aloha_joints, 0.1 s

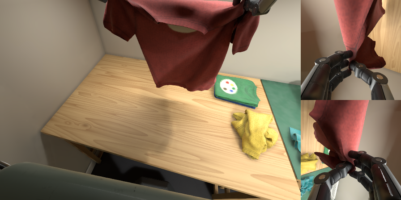R joints 162 31 -108 115 -80 19 160, 510 -142 511, 70 -5 -71, 71 21 68, 0, tips 0 -6 143, 23 4 145, 0 13 148, -23 1 144. L joints 160 39 -109 115 -77 17 148, 528 174 513, 70 -3 -71, -67 29 -68, 0, tips 0 6 143, 23 -5 145, 0 -11 147, -23 -4 145. Torso joints 661. Base. Head 10 52. Camera 130 13 600, 60 11 -79, 17 -99 0
[2.798, 0.679, -1.905, 2.010, -1.351, 0.295, 2.581, 0.00, 0.000, 0.006, 0.143, 0.023, -0.005, 0.145, 0.000, -0.011, 0.147, -0.023, -0.004, 0.145, 2.827, 0.535, -1.889, 2.015, -1.389, 0.333, 2.794, 0.00, 0.000, -0.006, 0.143, 0.023, 0.004, 0.145, 0.000, 0.013, 0.148, -0.023, 0.001, 0.144, 0.661, 0.000, 0.000, 0.000, 0.173, 0.906]

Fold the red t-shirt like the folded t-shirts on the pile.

[2.796, 0.679, -1.906, 2.008, -1.351, 0.293, 2.579, 0.00, 0.000, 0.001, 0.141, 0.023, -0.005, 0.145, 0.000, -0.004, 0.145, -0.023, -0.005, 0.145, 2.825, 0.534, -1.891, 2.014, -1.388, 0.331, 2.794, 0.00, 0.000, 0.002, 0.139, 0.023, 0.003, 0.145, 0.000, 0.001, 0.144, -0.023, 0.001, 0.144, 0.661, -0.053, 0.002, 0.000, 0.172, 0.906]
